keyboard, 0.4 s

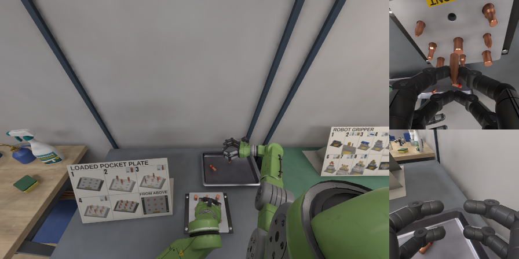R 164 632 514, -90 29 32, 33 0 94, 22, tips 19 -19 131, 18 19 131, -18 19 131, -18 -19 131. L 64 648 215, 16 81 56, -97 2 25, 6, tips 18 11 147, 18 -12 146, -18 -5 146, -18 6 146. Base. Camera 773, 0 68 73, 100 0 0

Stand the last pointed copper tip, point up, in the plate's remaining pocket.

L> f40 s19 j1 x6
